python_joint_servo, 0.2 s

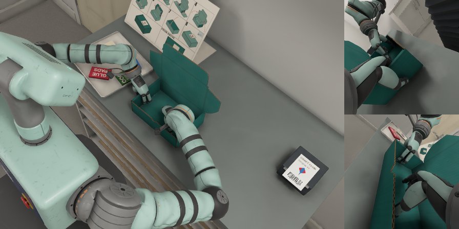R joints 53 36 -58 103 71 -66 25, 452 -6 30, 0 0 -100, 47 88 0, 59, tips 13 -10 103, 13 86 105, 5 37 62. L joints 42 47 -43 95 110 -74 -33, 454 139 20, 0 -6 -100, -1 100 -6, 3, tips 14 -34 103, 18 -49 105, 3 -49 102. Torso joints 250. Base. Camera -7 -451 1110, 39 36 -85, 72 -69 4
right.servo_j([0.919, 0.632, -1.020, 1.794, 1.233, -1.153, 0.445])
right.gripper.move(0.059)
right.move_thumb(0.013, -0.010, 0.103)
right.move_index(0.013, 0.086, 0.105)
right.move_middle(0.005, 0.037, 0.062)
left.servo_j([0.735, 0.826, -0.758, 1.659, 1.916, -1.299, -0.571])
left.gripper.move(0.003)
left.move_thumb(0.014, -0.034, 0.103)
left.move_index(0.018, -0.049, 0.105)
left.move_middle(0.003, -0.049, 0.102)
torso.move(0.250)
base.move(0.000, 0.000, 0.000)

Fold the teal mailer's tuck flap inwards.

right.servo_j([0.912, 0.644, -1.016, 1.809, 1.232, -1.149, 0.444])
right.move_index(0.013, 0.089, 0.103)
left.servo_j([0.732, 0.822, -0.762, 1.666, 1.901, -1.293, -0.564])
left.gripper.move(0.000)
left.move_thumb(0.017, -0.062, 0.087)
left.move_index(0.016, -0.026, 0.093)
left.move_middle(0.005, -0.032, 0.091)
base.move(0.007, 0.012, 0.001)
